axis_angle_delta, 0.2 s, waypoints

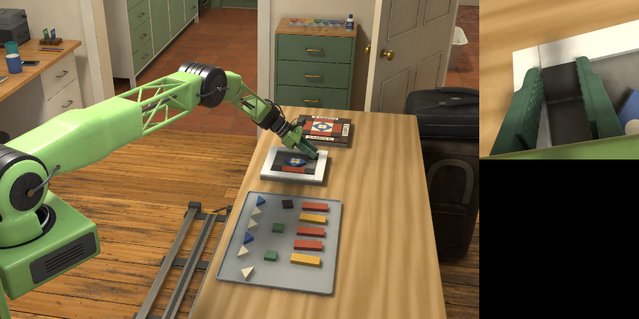R 1215 68 856, 42 -69 -59, -85 -52 0, 33. Base. Camera -309 -1047 1886, 62 62 -49, 70 -71 -1

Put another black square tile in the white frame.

position: 0.0 0.0 0.4; rotation: 0.55 0.12 0.82 0.1; gripper: 3.9
base: 0.0 0.0 0.0
